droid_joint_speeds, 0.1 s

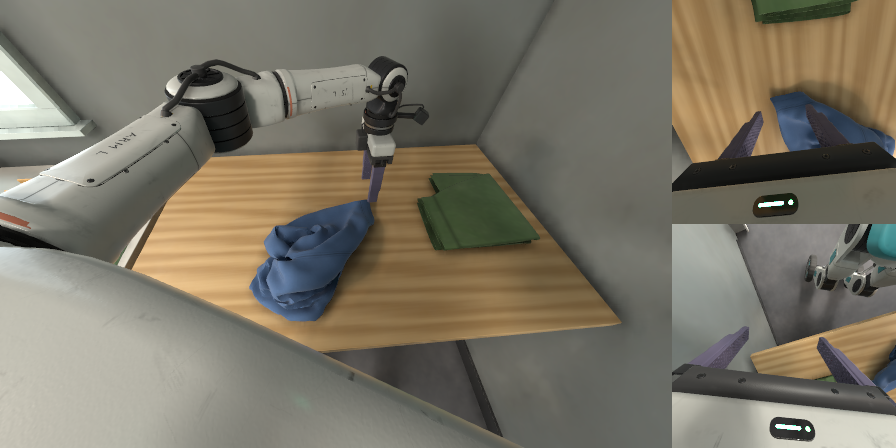R joints 25 105 -4 127 -66 98 -145, 289 -387 1063, 0 0 -100, 0 100 0, 128. L joints 89 13 -94 52 -88 87 -23, 600 115 908, 0 0 -100, -89 -46 0, 80. Torso joints 365. Base. Head 22 52. Camera 140 28 1327, 57 23 -79, 37 -93 0

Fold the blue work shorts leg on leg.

[-0.02, 0.00, 0.01, 0.00, 0.00, 0.00, 0.00, 0.00, -0.07, -0.03, -0.02, -0.11, -0.02, -0.06, -0.08, 0.37, 0.000, 0.000, 0.000, 0.00, 0.00, 0.00]
